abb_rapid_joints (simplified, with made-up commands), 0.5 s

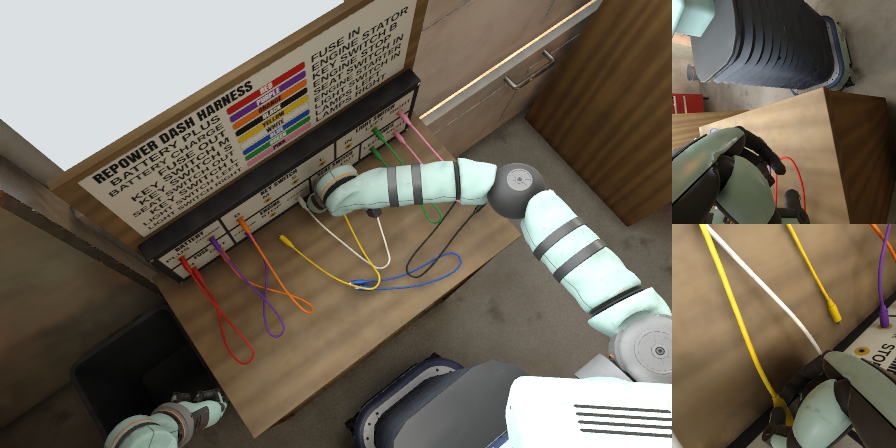R joints 89 29 -79 66 86 -77 -15, 645 -76 33, 42 -58 -70, 15 81 -57, 1, tips 15 29 90, 15 47 92, 6 38 53. L joints 58 103 -51 117 138 -70 -96, 445 344 144, 60 3 -80, 52 74 42, 10, tips 14 -23 90, 14 -56 91, 5 -36 63. Torso joints 208. Base. Camera 302 155 1075, 25 -18 -95, -59 -81 0
T_ROB_R: MoveAbsJ [88.6,28.9,-78.7,66.0,86.4,-77.0,-14.5], v10, fine, tool0;
T_ROB_R: g_MoveTo 0.8;
T_ROB_R: Set_thumb [15.2,29.3,90.2];
T_ROB_R: Set_index [15.4,47.4,91.9];
T_ROB_R: Set_middle [5.6,37.9,52.8];
T_ROB_L: MoveAbsJ [58.0,102.9,-50.9,116.9,138.4,-69.7,-95.6], v10, fine, tool0;
T_ROB_L: g_MoveTo 10.4;
T_ROB_L: Set_thumb [14.3,-23.0,90.3];
T_ROB_L: Set_index [14.4,-55.6,91.2];
T_ROB_L: Set_middle [5.3,-36.4,62.7];
Set_torso [207.7];
Set_base [0.0,0.0,0.0];

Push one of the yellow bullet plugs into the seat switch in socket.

T_ROB_R: MoveAbsJ [88.8,28.6,-78.0,63.4,86.9,-76.6,-16.9], v30, fine, tool0;
T_ROB_R: g_MoveTo 0.0;
T_ROB_R: Set_thumb [18.2,45.2,81.7];
T_ROB_R: Set_index [19.4,30.8,79.4];
T_ROB_R: Set_middle [5.6,37.9,52.9];
T_ROB_L: MoveAbsJ [58.0,102.6,-50.9,116.8,138.2,-69.9,-95.4], v10, fine, tool0;
T_ROB_L: Set_thumb [14.1,-23.3,90.1];
T_ROB_L: Set_index [13.9,-55.6,91.2];
T_ROB_L: Set_middle [5.0,-36.6,62.6];
Set_base [0.1,0.0,0.0];
